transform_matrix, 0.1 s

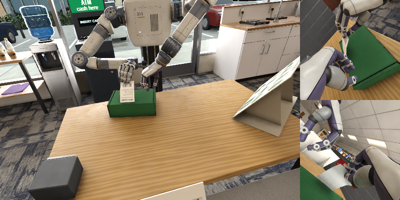R 435 -127 172, 81 -19 -55, 57 12 81, 0, tips 15 40 124, 21 51 125, 3 49 126, -12 46 120, -27 49 110. L 474 -2 153, -1 0 -100, 1 100 0, 13, tips 15 -33 124, 21 -61 125, 4 -61 125, -13 -62 122, -28 -63 110. Base. Camera 1212 26 528, -85 -4 -53, -1 100 -7
right matrix: 0.087 0.573 0.815 0.435 0.975 0.118 -0.187 -0.127 -0.203 0.811 -0.549 0.172; gripper: 0.000; thumb: 0.015 0.040 0.124; index: 0.021 0.051 0.125; middle: 0.003 0.049 0.126; ring: -0.012 0.046 0.120; little: -0.027 0.049 0.110
left matrix: -1.000 0.015 -0.006 0.474 0.015 1.000 0.003 -0.002 0.006 0.003 -1.000 0.153; gripper: 0.013; thumb: 0.015 -0.033 0.124; index: 0.021 -0.061 0.125; middle: 0.004 -0.061 0.125; ring: -0.013 -0.062 0.122; little: -0.028 -0.063 0.110
base: 0.000 0.000 0.000

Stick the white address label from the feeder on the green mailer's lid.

right matrix: 0.085 0.572 0.816 0.427 0.972 0.134 -0.195 -0.126 -0.221 0.809 -0.545 0.158; thumb: 0.015 0.053 0.119; index: 0.020 0.043 0.122; middle: 0.004 0.044 0.123; ring: -0.012 0.045 0.121
left matrix: -1.000 0.016 -0.006 0.475 0.016 1.000 0.003 -0.019 0.006 0.003 -1.000 0.149; middle: 0.004 -0.061 0.126
